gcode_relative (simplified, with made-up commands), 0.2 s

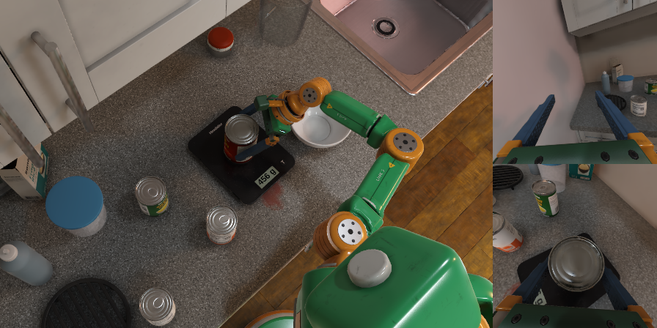R 245 -464 82, 63 13 -76, 21 -98 1, 80. L 319 266 297, 89 -46 -7, -46 -87 -15, 80. Camera 270 44 1102, -4 -40 -92, -100 -5 7

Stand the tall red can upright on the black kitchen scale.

T1 G91 G1 X-19.4 Y-4.9 Z23.2
